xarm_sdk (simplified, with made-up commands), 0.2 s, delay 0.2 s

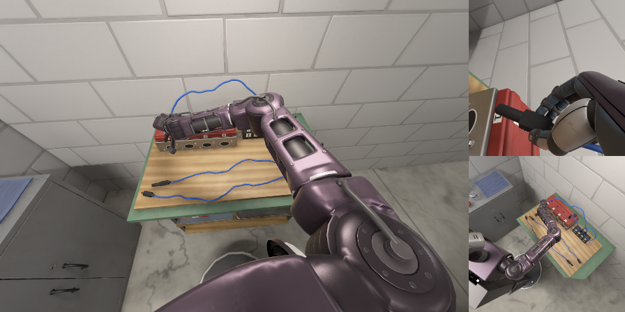R 673 11 196, 56 -16 -81, 63 71 30, 15, tips 14 25 104, 20 52 105, 5 53 105, -8 35 47, -18 35 43. Base. Head -25 52. Camera 120 -34 644, 55 -26 -79, -43 -90 0
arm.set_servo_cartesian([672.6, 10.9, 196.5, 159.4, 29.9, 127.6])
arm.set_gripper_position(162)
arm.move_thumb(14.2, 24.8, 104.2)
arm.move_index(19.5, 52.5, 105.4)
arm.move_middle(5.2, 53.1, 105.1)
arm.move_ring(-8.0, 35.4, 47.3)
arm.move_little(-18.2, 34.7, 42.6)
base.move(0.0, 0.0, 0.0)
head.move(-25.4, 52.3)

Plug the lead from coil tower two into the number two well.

arm.set_servo_cartesian([709.4, -25.4, 211.6, 166.0, 46.0, 139.2])
arm.set_gripper_position(2)
arm.move_thumb(13.9, 39.4, 100.0)
arm.move_index(18.5, 45.0, 103.2)
arm.move_middle(4.8, 45.3, 102.0)
arm.move_ring(-8.2, 34.7, 48.0)
arm.move_little(-17.9, 34.8, 42.6)
base.move(0.0, 0.2, 0.0)
